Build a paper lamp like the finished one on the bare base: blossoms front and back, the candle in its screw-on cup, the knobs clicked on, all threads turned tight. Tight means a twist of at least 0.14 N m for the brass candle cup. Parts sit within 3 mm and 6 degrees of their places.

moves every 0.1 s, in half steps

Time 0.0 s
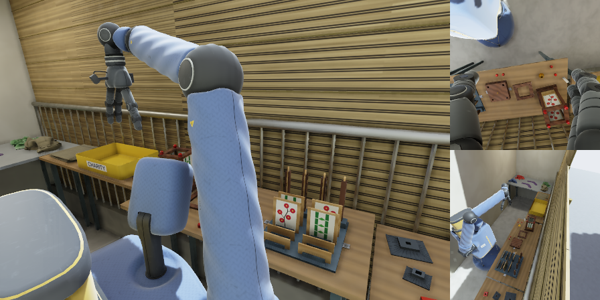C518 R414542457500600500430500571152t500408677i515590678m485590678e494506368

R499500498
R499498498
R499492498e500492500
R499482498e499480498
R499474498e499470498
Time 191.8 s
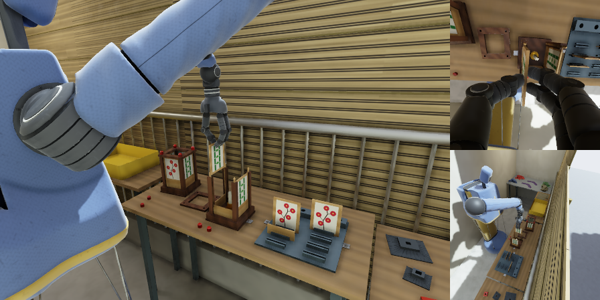C518 R490572488504600497585495448000t500489676i515511678m485511678e537445401

R497506500
R496508501
R496508501
R497506500
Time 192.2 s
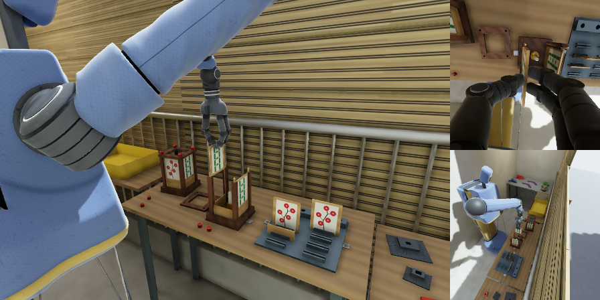C518 R490573488504600497585495448000t500489676i515511678m485511678e538446402

hold
hold
hold
R497522500502500499500
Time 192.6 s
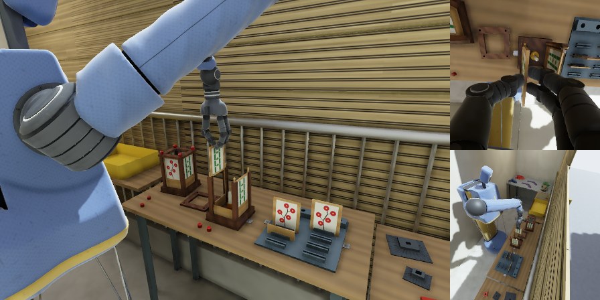C518 R490574488504600498585495448000t500489676i515511678m485511678e538446402

R496546498
R496570498500500497500
R494582499e514544537
R494588499e515548536
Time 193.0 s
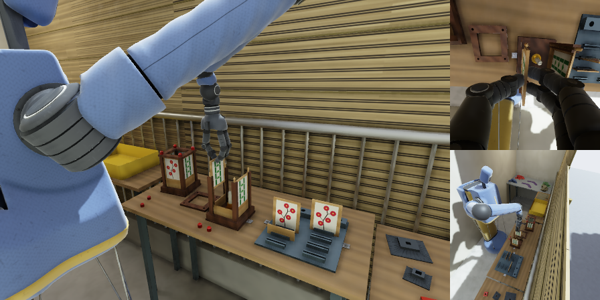C518 R489590487506600498585494448000t500489676i515511678m485511678e540454408

R497584500e517550532
R497568500t500513494i500488495e516544526
R497548500e512532516
R497522500e507516507
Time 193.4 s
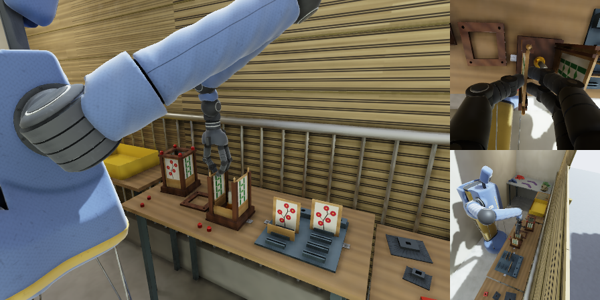C518 R489603487505600498585494448000t500489676i515511678m485511678e543463414

Re503504500
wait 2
Rt500510496i500491496m500492497
Rt500503499i500497499m500497499
Rt500499500i500501500m500501500
Rt500498500i500502500m500502500
Rt500497500i500503500m500503500
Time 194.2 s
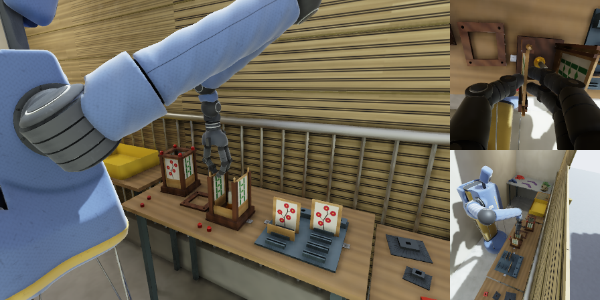C518 R489603487506600498585494448003t500487677i515513678m485513678e543463414

Rt500496500i500504500m500504500
Rt500494500i500505500m500505500
hold
hold
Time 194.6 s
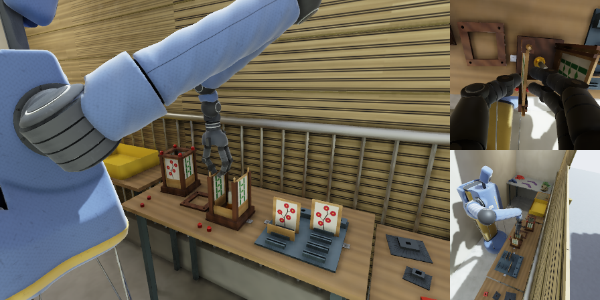C518 R490603487506600498585494448013t500482677i515518678m485517678e543463414

hold
R496496501t500499500
R497478500
R500460497500504500500
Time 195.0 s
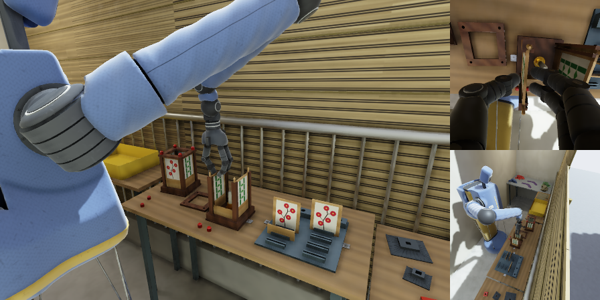C518 R490601487506600498585494448016t500480677i515518678m485518678e543462414

R515458490501514502500
R530468484501524502500
R543480477500530500500e519494447
R546492472500534500500e519502450
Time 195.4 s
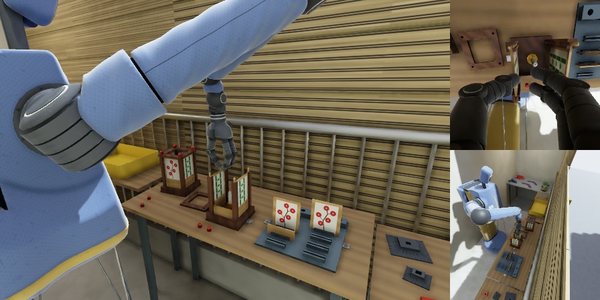C518 R496594484504600498576495435016t500480677i515518678m485518678e546459404

R548498471500536500500e524508447
R548498471500536500500e522512448
R548498471500536500500e520512449
R546498472500536500500e519512450
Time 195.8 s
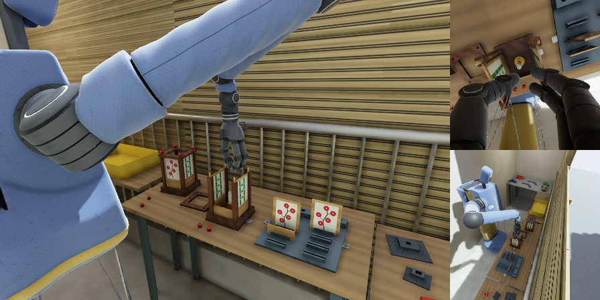C518 R507594477503600498556496417016t500480677i515518678m485518678e550462392

R548498474500536500500e519512450
R549498473500536500500e517512451
R548498471498536501500e515512452
R548500471498536501500
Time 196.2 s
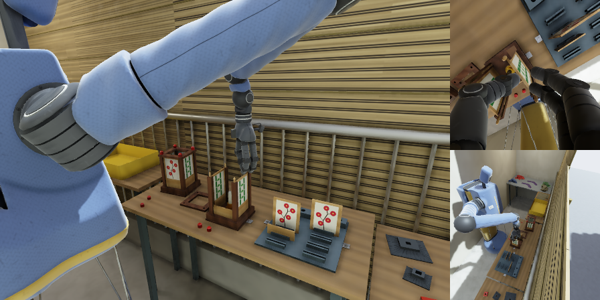C518 R518594471501600497531497405016t500480677i515518678m485518678e554464381

R546506472499536498500
R546514472499536498500
R549522473499536498500
R549528473500536500500e514526464
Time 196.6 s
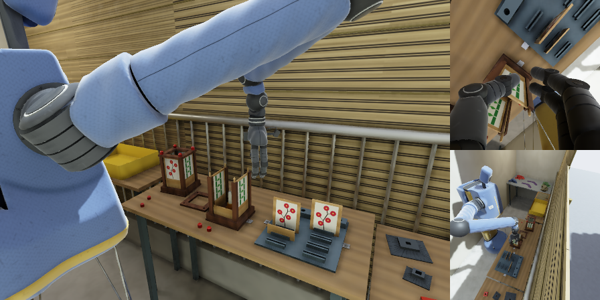C518 R529597465500600496504496400016t500480677i515518678m485518678e558469372

R546532472500536500500
R546530472499536498500
R548530471499536498500
R548530471499534498500
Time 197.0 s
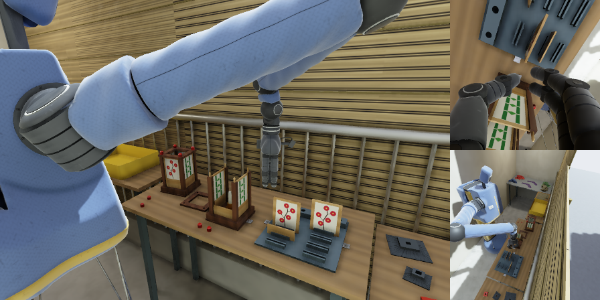C518 R540603459499600496477496403016t500480677i515518678m485518678e561476364

R548530471497534500500
R546530472498536501500e508524473
R542538476499532498500
R532544480499526498500
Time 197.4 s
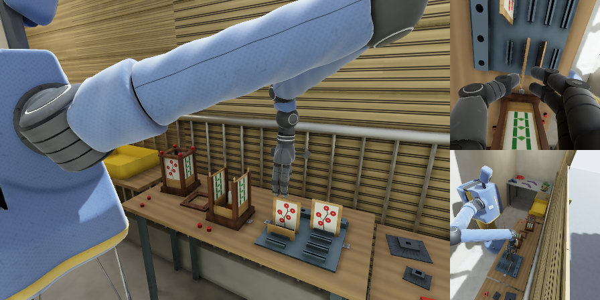C518 R551611453497600495453495412016t500480677i515518678m485518678e563482358

R519542489
R505534497502504499500
R497520500500502497500
hold
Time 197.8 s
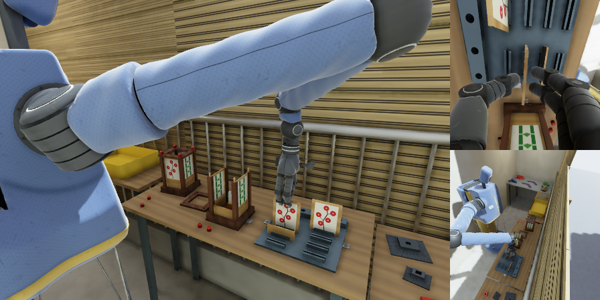C518 R554619452497600495447495416016t500480677i515518678m485518678e564487358

hold
hold
R497500500t500504500i500496500m500495500
Rt500505500i500495500
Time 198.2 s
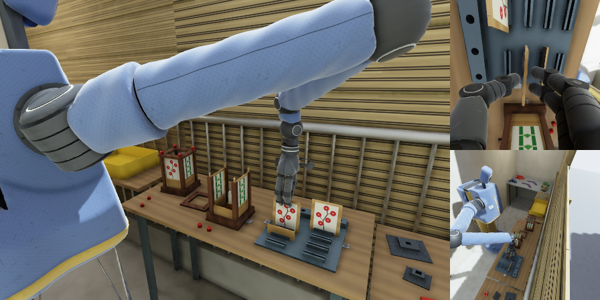C518 R554619452498600495447495416013t500482677i515517678m485516678e564487358

Rt500505500i500495500m500495500
Rt500505500i500495500m500494500
Rt500505500i500495500m500495500
Rt500505500i500495500m500494500
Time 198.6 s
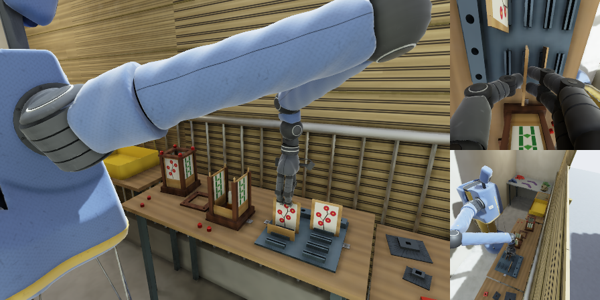C518 R554619452498600495447495416002t500487677i515512679m485511679e564487358

Rt500500499i500498500m500499500
Rt500506497i500496498m500495497
Rt500511494i500492496m500491495
Rt500516493i500489495m500488495
R497494500
R497476500i500490496
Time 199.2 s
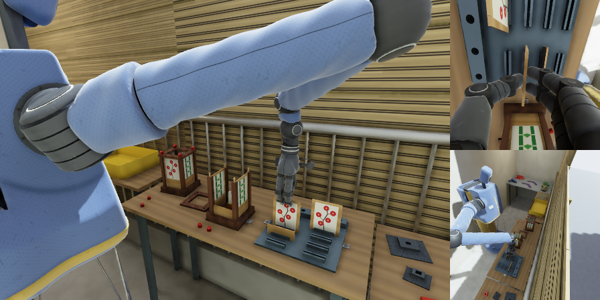C518 R553618452498600495447495416000t500488676i515510678m485510678e564486357

R494452502t500514494m500489495
R482432505e487460492
R467420509
R453412513
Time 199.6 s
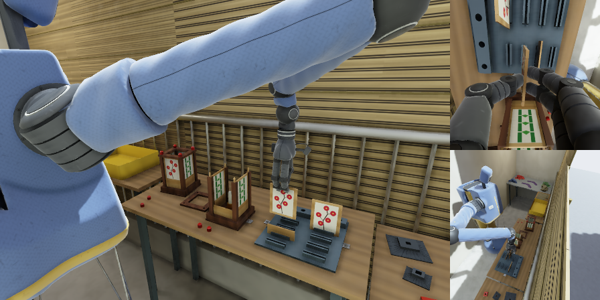C518 R550605453498600496447496416000t500488676i515510678m485510678e562479356

R443410516
R441410517e482450505
R440410515e479448508
R438408517e477448509
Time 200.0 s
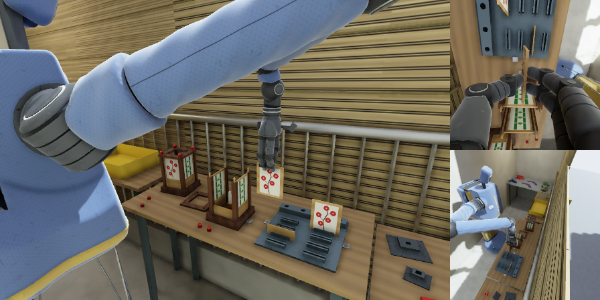C518 R536583456499600496447496416000t500488676i515510678m485510678e557468356

R438412517e476450512
R431418519e467432519
R422428521500500503500e457422523
R410444524e464438533
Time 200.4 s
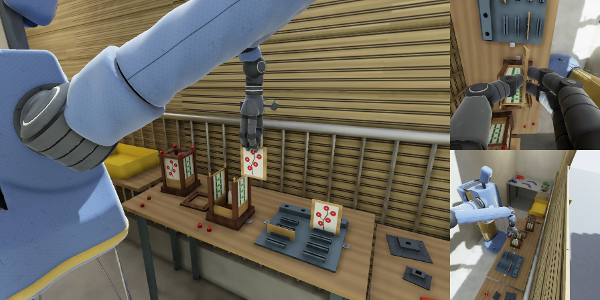C518 R524568460498600496447496416000t500488676i515510678m485510678e550454360

R402462527e476460542
R397480528e481474550
R399496527501500502500e485484555
R413514522
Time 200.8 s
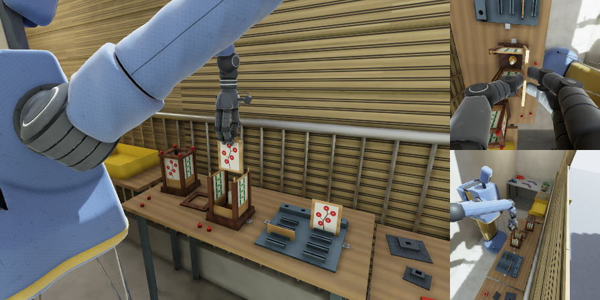C518 R500563466498600496447496416000t500488676i515510678m485510678e545446371

R437530518
R465536510
R487532502
R496520498
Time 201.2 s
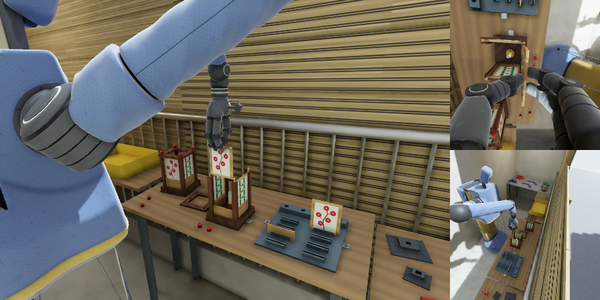C518 R494570468498600496447496416000t500488676i515510678m485510678e546449379

hold
hold
hold
R497502500500498500500
R499504498500496500500
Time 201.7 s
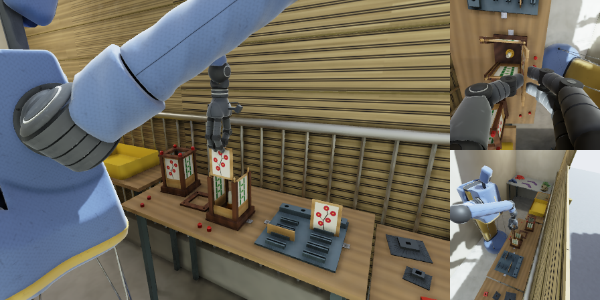C518 R494571468497600496447496415000t500488676i515510678m485510678e546450379

R499506498
R497506500
R496508501
R496508501
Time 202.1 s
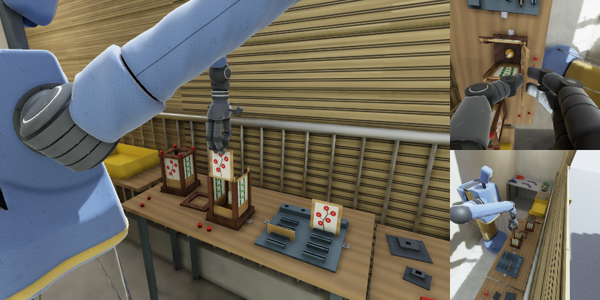C518 R494572467497600496448496415000t500488676i515510678m485510678e547451379

R497506500
R497506500
hold
hold
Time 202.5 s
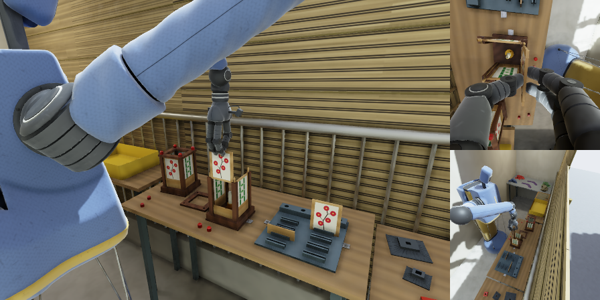C518 R494574467497600496448495415000t500488676i515510678m485510678e547452380

hold
R497522502499500498500e500504514
R495546503e505516528
R495568503e514534534
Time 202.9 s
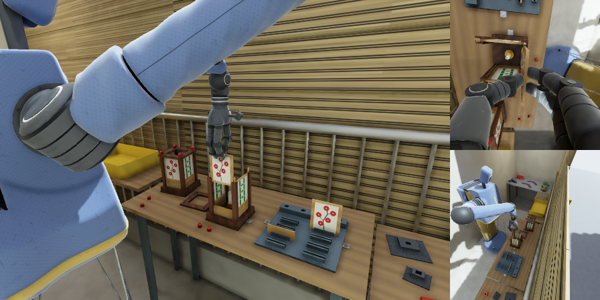C518 R494579468498600496448495415000t500488676i515510678m485510678e547453383

R498582501e519550538
R499588498500500500500e523554536
R497582500e520552532
R497568500e514540524
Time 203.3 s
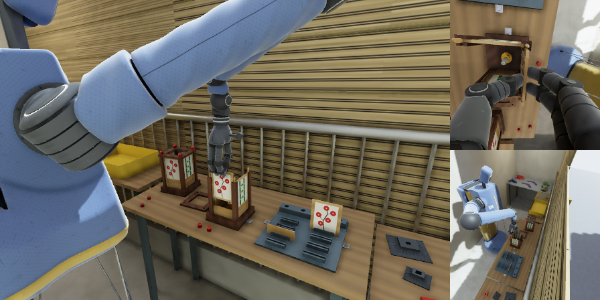C518 R494595468498600495448494415000t500488676i515510678m485510678e552463391

R497546500e510532518
R497522500t500513494i500489495
hold
hold
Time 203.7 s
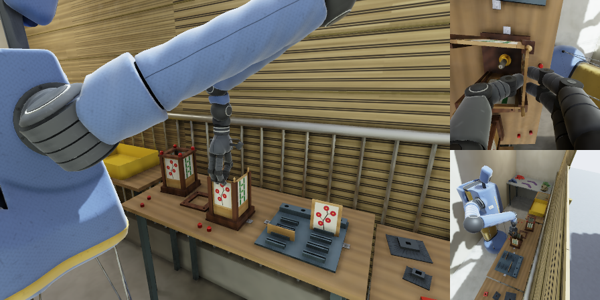C518 R494603468498600495448495415000t500488676i515510678m485510678e553468393

hold
Rt500507498i500494498m500494498
Rt500501500i500499500m500499500
Rt500498500i500502500m500502500
Rt500497500i500503500m500503500
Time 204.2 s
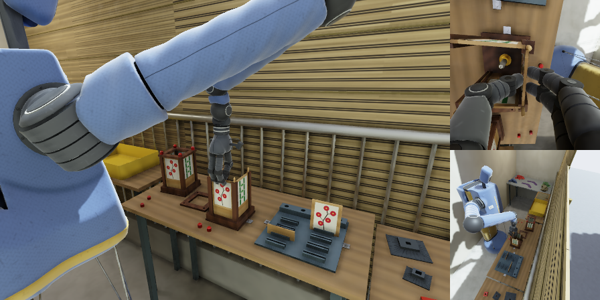C518 R494603468498600496448495415002t500487677i515512678m485511679e553468393

Rt500497499i500504499m500504499
Rt500493500i500507500m500508500
Rt500495500
Rt500496500m500505500
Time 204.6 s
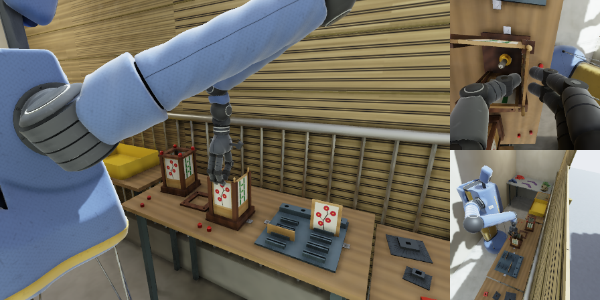C518 R494603468498600496448495415012t500482676i515516678m485516678e553468393

hold
Rt500499500
R497488500
R497468500
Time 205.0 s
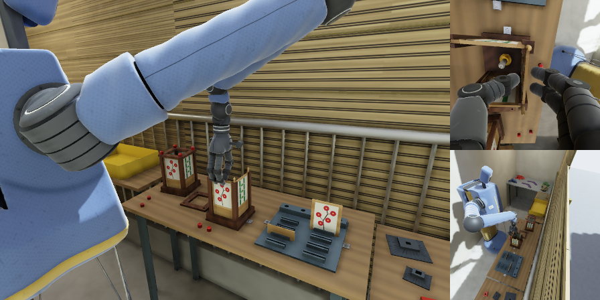C518 R494602468498600496448495415018t500479676i515519678m485520678e553467393

R507450495
R525440483e494466446
R548446471e500474424
R570468461502500499500e510494410
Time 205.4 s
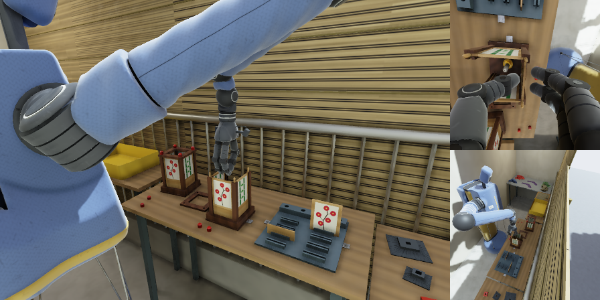C518 R502590463498600496448496415018t500479676i515519678m485520678e552461381

R583496454502502499500e517514410
R581518455500502497500e521526422
R572542459500500497500e522538438
R559566466500500497500e525548456
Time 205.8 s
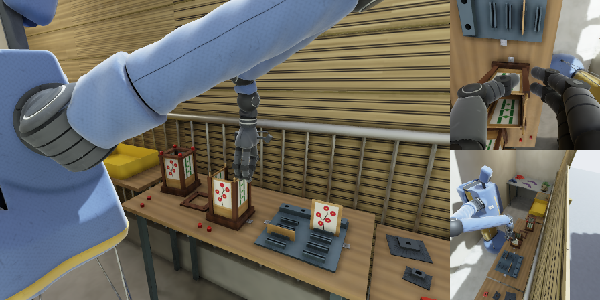C518 R520596454498600498448497415018t500479676i515519678m485520678e557466364

R553580468500500497500e524552468
R553582470502500496500e521552471
R551580469e520554469
R551580469e520556469
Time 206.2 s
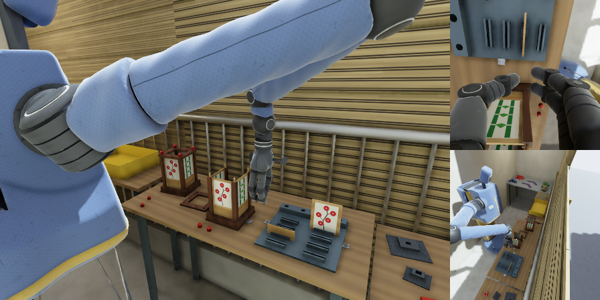C518 R532614447499600498447498415018t500479676i515519678m485520678e561478357

R553578470502502499500e517554469
R553580470503502498500e514552468
R548580471e516564467
R539574475e518586463
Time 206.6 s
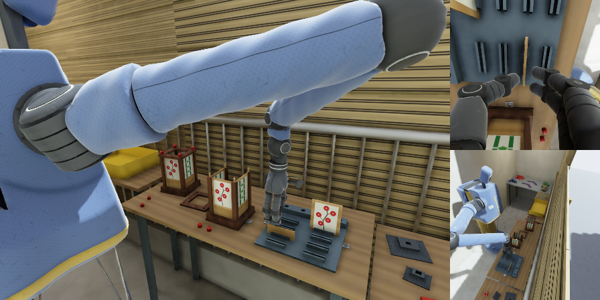C518 R543631441499600499447499415018t500479676i515519678m485520678e565490351

R526566482e516588464
R513550491e512576475
R502530499500500497500e508552490
hold
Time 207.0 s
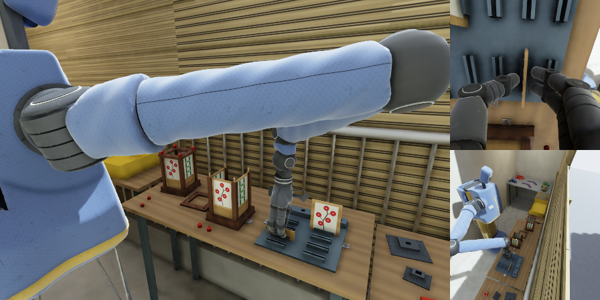C518 R546641440500600500447499415018t500479676i515519678m485520678e568506346

hold
hold
R497500500
Rt500504500i500494500m500495500
hold
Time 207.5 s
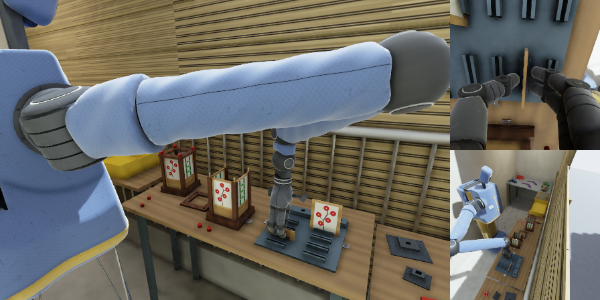C518 R546641440500600500447500415017t500480676i515519678m485519678e568506346

Rt500505500
Rt500505500i500494500m500495500
Rt500504500i500494500m500495500
Rt500504500i500494500m500495500
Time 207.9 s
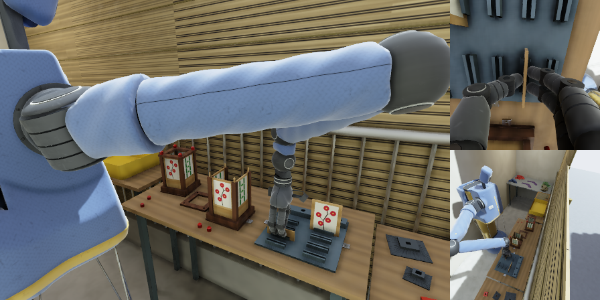C518 R546641440500600500447500415004t500486676i515511679m485513678e568506346

Rt500499500i500499499m500495500
Rt500501500i500498499m500499500
Rt500506497i500494497m500496498
Rt500513495i500490497m500493497
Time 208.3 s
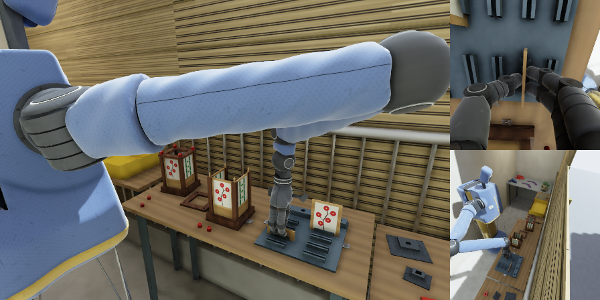C518 R546641440500600500447500415003t500485677i515510678m485511678e568506346

Rt500516493i500488495m500490495
Rt500514494i500488495
R498486501t500514494
R498464501m500490496
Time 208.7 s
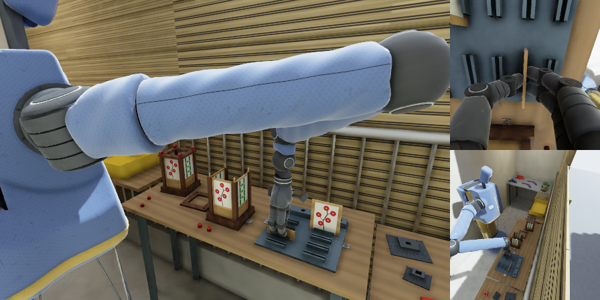C518 R546640440500600500447500415000t500487676i515509678m485510678e568506346

R491442509
R483424522
R475416534e494454523
R467412543498500501500e492444540
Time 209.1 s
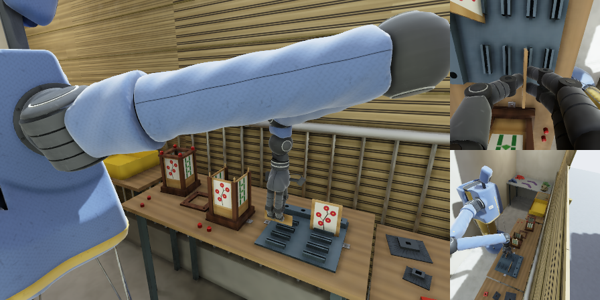C518 R543625444500600500447500415000t500488676i515509678m485510678e566499347

R462410551
R462410551498500501500
R461410549497500502500
R460410550e485444552
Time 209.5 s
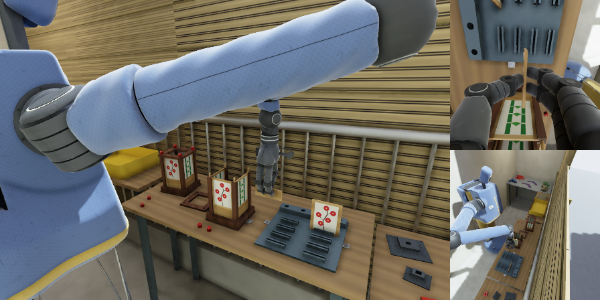C518 R536608453500600499447499416000t500488676i515509678m485510678e564487356

R457418557e477424561
R453430565498500501500e469416573
R447442574497500502500e471436584
R443456582e476460590
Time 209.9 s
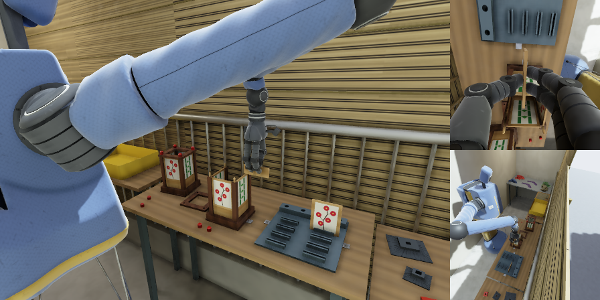C518 R525590468499600497446497416000t500488676i515509678m485510678e558471372

R439470584498500501500e476476595
R438480585498500501500e476484598
R439498577e478496594
R452518563500500503500e485508576
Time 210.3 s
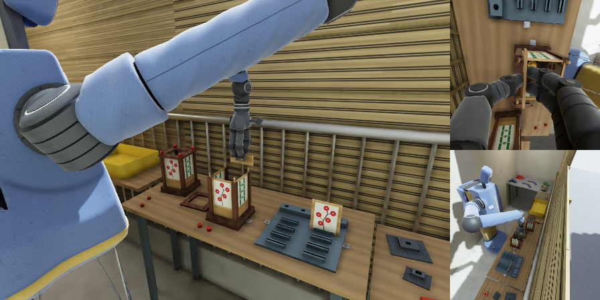C518 R513586486498600496447495416000t500488676i515509678m485510678e553467393

R469530539
R487534516
R495526503
hold
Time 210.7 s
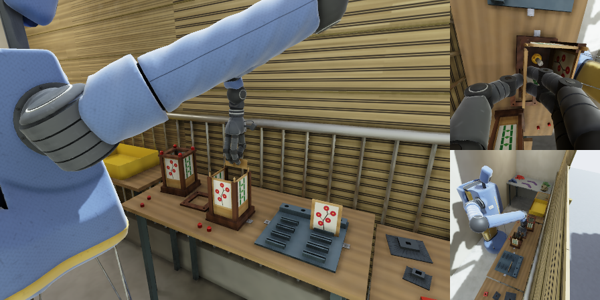C518 R509592491497600495446494416000t500488676i515509678m485510678e552470401

R497502500
hold
hold
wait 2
R498498497
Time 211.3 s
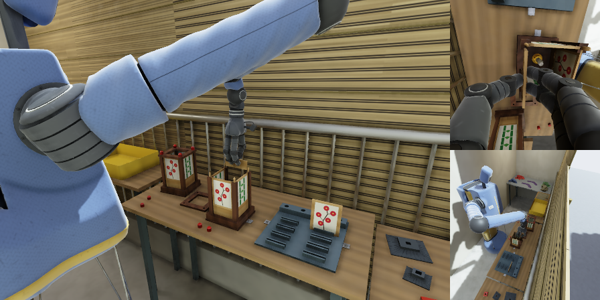C518 R509593492497600496447495416000t500488676i515509678m485510678e553471401

hold
hold
hold
R497502500499502498500
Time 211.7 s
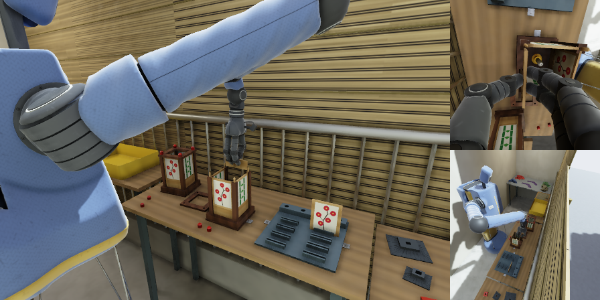C518 R509593491497600496446495416000t500488676i515509678m485510678e553471400

R499506498499504498500
R499506498
R497506500
R497506500
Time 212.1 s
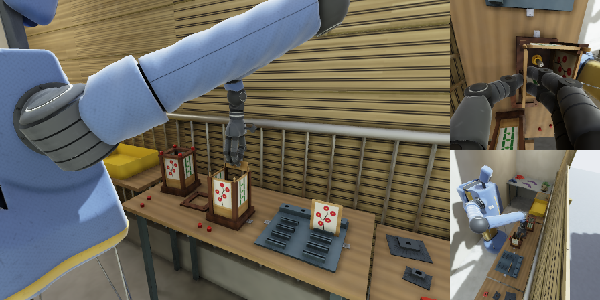C518 R509595491497600495445495417000t500488676i515509678m485510678e553472401

R498508501
R498508501
R497506500
R497502500
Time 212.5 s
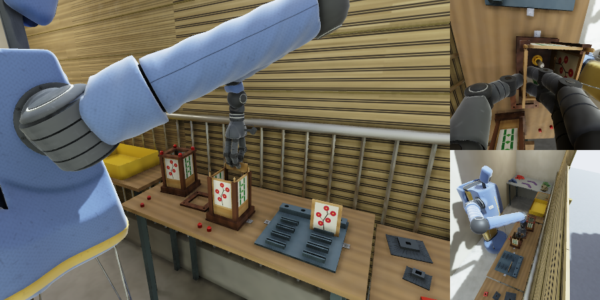C518 R509596491497600495445494417000t500488676i515509678m485510678e553473401

hold
hold
R496518501
R496538501500500497500
R496552501494500499500
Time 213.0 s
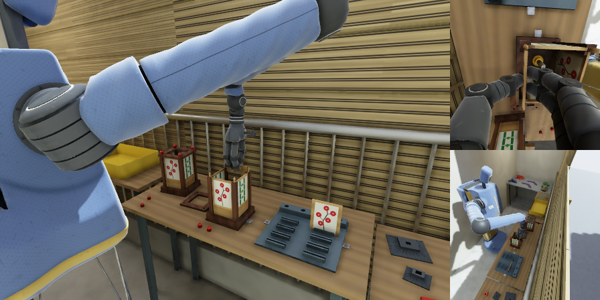C518 R509599491498600495445495417000t500488676i515509678m485510678e554475403

R497554502489500505500e498530538
R500554503485500510500
R500554503481500511500
R500550503481500511500
